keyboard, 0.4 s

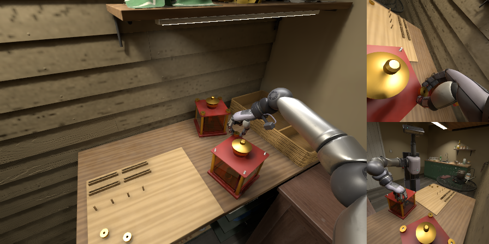R 212 436 492, 0 100 0, -86 0 51, 20, tips 12 22 105, 20 56 105, 5 55 105, -8 34 55. Base. Camera 595, 0 61 79, 100 0 0

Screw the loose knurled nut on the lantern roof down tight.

> e40 l1 x2 thumb -1 2 -1 index 0 1 0 middle 0 0 -1
